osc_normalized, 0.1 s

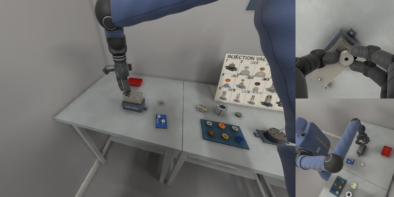R 620 156 119, 0 0 -100, 89 45 0, 18, tips 0 -20 159, 15 20 160, -15 20 160. Base. Head 3 40. Camera 140 3 479, 76 4 -65, 5 -100 0

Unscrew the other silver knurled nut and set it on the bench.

[0.002, -0.007, 0.000, 0.000, -0.001, 0.212, 0.97, 0.000, 0.055, -0.037, 0.000, -0.048, -0.025, 0.000, -0.046, -0.030, 0.000, 0.000, 0.000, 0.000, 0.000]
